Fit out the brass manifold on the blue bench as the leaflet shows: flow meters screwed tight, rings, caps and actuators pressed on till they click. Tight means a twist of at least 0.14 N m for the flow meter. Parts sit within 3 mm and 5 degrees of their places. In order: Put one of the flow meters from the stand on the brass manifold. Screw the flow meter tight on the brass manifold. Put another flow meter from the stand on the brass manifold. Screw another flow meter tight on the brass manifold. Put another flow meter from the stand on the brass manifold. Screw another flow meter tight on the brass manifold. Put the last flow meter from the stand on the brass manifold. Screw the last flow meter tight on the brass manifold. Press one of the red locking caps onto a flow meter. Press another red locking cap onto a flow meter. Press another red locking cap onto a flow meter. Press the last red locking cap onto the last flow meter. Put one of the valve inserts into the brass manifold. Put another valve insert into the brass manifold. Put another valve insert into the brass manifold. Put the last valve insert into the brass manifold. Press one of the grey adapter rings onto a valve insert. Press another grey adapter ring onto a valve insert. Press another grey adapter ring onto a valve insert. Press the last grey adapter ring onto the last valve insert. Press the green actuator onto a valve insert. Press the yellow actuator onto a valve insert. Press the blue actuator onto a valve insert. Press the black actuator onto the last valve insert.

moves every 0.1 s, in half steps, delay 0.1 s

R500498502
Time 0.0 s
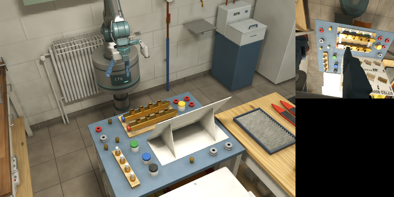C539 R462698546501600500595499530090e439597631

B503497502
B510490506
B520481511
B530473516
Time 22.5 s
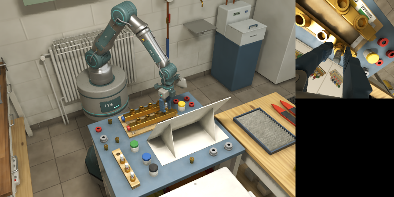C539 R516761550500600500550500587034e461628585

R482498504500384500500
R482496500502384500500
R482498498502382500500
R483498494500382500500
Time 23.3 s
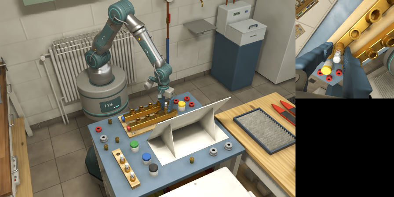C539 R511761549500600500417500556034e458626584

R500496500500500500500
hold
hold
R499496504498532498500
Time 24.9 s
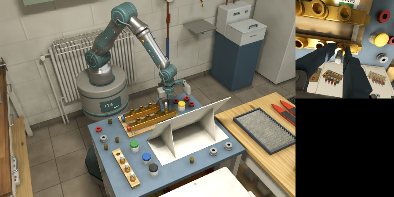C539 R518761547501600501600499506026e461629583

R492496489498618502500
R491496491498618502500
R489496491498618502500
R485496494498618502500
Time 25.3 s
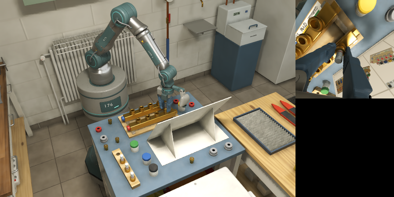C539 R517761544501600500568500427026e461629582

R483496496498618502500
R484496498500618502500
R484496502500616502500
R486496504500586502500
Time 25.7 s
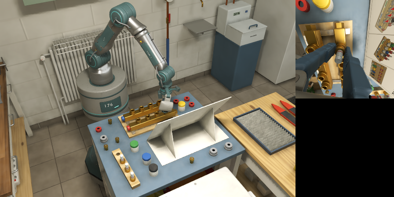C539 R514761543501600500486500401026e459628582

R492496503500540502500
hold
hold
R496496503500500502510
R496496503500500502508
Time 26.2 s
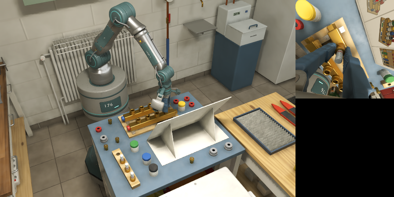C539 R513761543500600500469500405026e459628582

hold
hold
R498498502500498500500
R502498500500468500500
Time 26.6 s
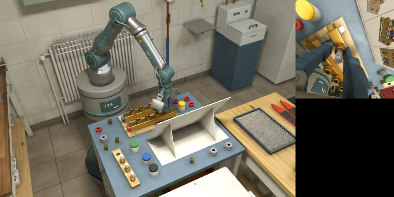C539 R513761543500600500469500405034e460628582

R508498497500422500500
R514498498502390500500
R514498500502382500500
R511498507500382500500
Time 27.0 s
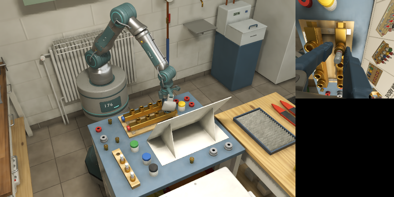C539 R516761543499600500539500408034e461629581

R510496511500382498500
R508496513502382498500
R504496514502382500500
R500498516500382500500
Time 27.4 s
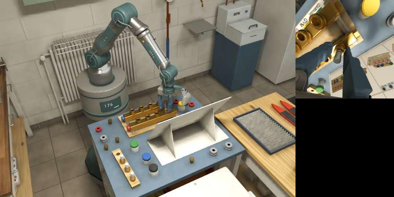C539 R518761545500600500596500472034e462629582

R498496518500382500500
R494496517502382500500
R490498515502384500500
R488498514502384500500
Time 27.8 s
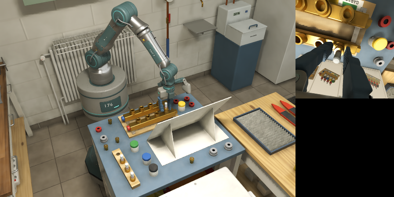C539 R518761549500600500582500557034e462628584

R485496512502382500500
R483496508502382500500
R482498504500382500500
R482498500500382500500
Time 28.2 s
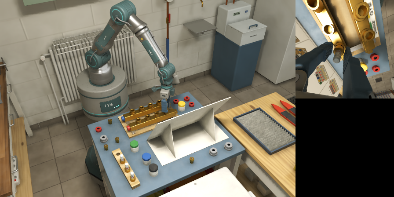C539 R515761550500600500507500600034e460627585

R482498498500382502500
R483496494500384502500
R485496492500384500500
R489498493500412500500
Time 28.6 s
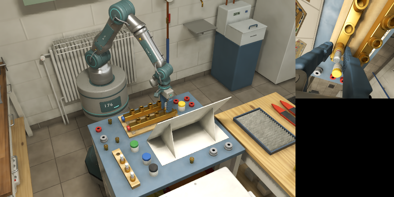C539 R512761549500600500428500569034e458626585

R495498495500460502481
R500498498
hold
hold
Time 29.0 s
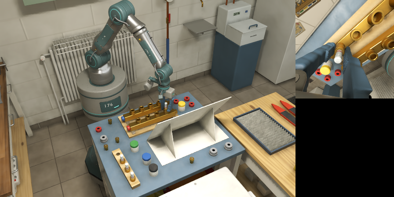C539 R512761548499600500417500555026e459626584

hold
R499496504500530498500
R503496508500576498500
R505496509498608498500
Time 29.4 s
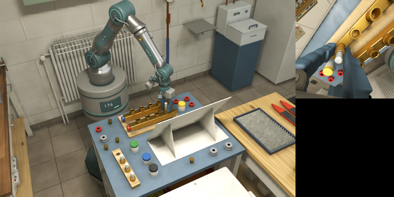C539 R512761549499600500433499575026e459627584

R507496507498616498500
R509496505498616498500
R508496503498616498500
R508496499498616498500
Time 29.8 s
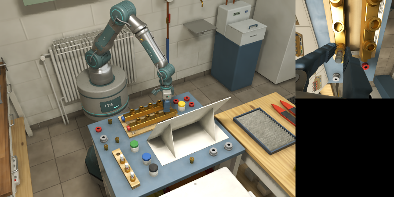C539 R515761550499600501513499599026e460627584

R508496497496616499500
R507496495496616501500
R505496493496616501500
R503496492496616501500
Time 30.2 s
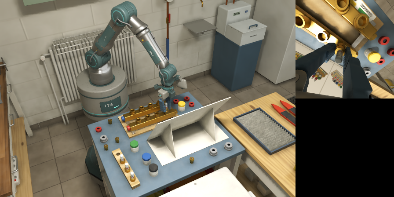C539 R517761548500600501584499555026e461628584

R501496490498616500500
R496496488498618502500
R494496489498618502500
R493496491498616502500
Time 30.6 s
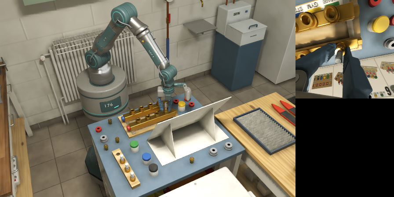C539 R518761545501600501596499471026e461629582

R489496491498614502500
R487496494498614502500
R485496496498614502500
R486496498500608502500
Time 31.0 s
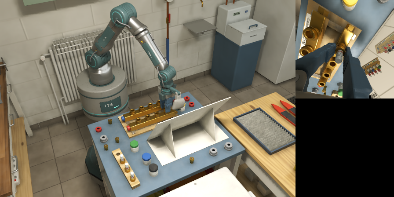C539 R516761543501600500541499409026e460629582

R486496500500596502500
R488496502500576502500
R490496503500560502500
R492496503500540502500
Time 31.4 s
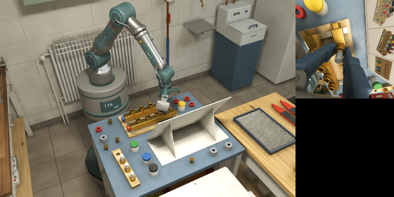C539 R514761543501600500483500402026e460628582

hold
hold
R496496503502504500510
R496496503502504500509
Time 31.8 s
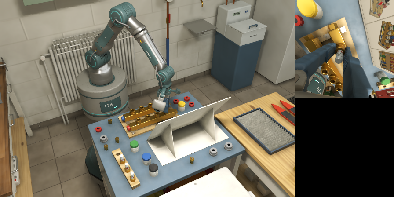C539 R514761543500600500476500403026e460628582

hold
hold
R498498502500500500500
hold
hold
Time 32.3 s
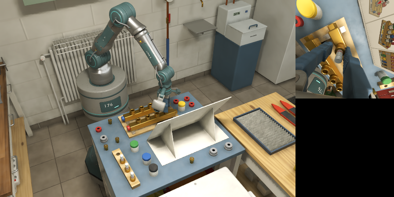C539 R513761543500600500475500403035e460628581

R498496500
R496490499
R495462497
R498434498
R496422499500498500500
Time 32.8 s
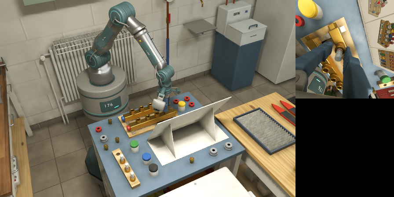C539 R513756543500600500475500403035e456625584

R494426497500496500500
R482440484500484500500
R466454470500468500500
R445468451502446498500
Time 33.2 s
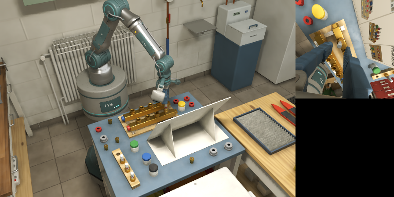C539 R511742540500600500483500401035e449620586

R426476433501428496500
R412490417502416498500
R409502409500408500500
R410516405500406500500
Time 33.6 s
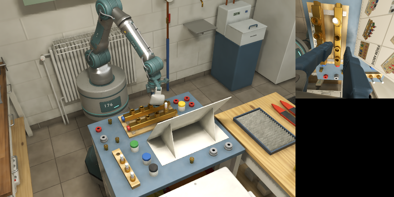C539 R495739525502600502538501407035e441620580

R414524403498406500500
R414526401496406503500
R416524398494406503500
R419518394496406503500
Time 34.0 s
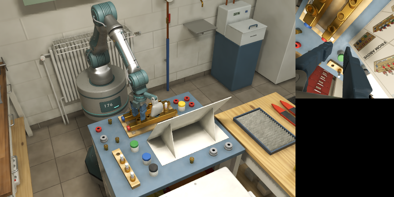C539 R477744503501600502589500454035e437625567

R427512391496408501500
R440512387498416500500
R455516391498426500500
R471526407498440500500
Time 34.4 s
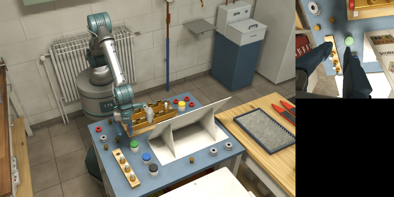C539 R463747479500600501598499518035e433635552

R482532430498456500500
R492534459498474502500
R498534482498488502500
R499520496
